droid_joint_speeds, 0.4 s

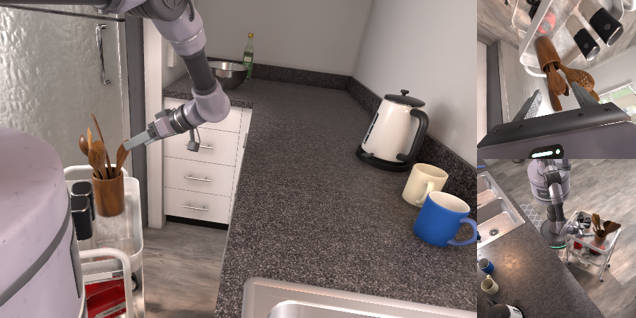R joints -22 78 66 35 81 -154, 423 384 949, -47 66 -59, -86 -48 16, 71. Torso joints 302. Camera 118 -374 1318, 61 66 -44, 77 -63 12

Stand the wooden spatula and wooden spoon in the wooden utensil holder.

[0.02, -0.13, 0.10, -0.03, 0.03, 0.00, 0.27, 0.000]
